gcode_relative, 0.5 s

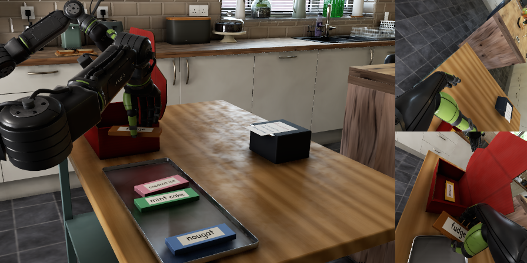R 542 -119 101, 0 1 -100, 48 88 1, 41, tips 15 18 124, 21 74 125, 3 73 125, -13 73 121, -28 71 109. L 666 323 225, 32 -89 -32, -63 -45 63, 96, tips 15 12 123, 21 -106 124, 4 -106 125, -13 -107 122, -28 -104 102. Base. Camera 247 -1030 403, 43 85 -31, 90 -45 1

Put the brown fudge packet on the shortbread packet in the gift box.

T1 G91 G1 X5.6 Y58.3 Z8.6 A-0.3 B-0.2 C-19.3 S26.6
T1 M100 (thumb) -1.7 -1.1 0.4
T1 M100 (middle) 0.7 -1.4 -0.3
T2 G91 G1 X0.0 Y0.4 Z-0.1
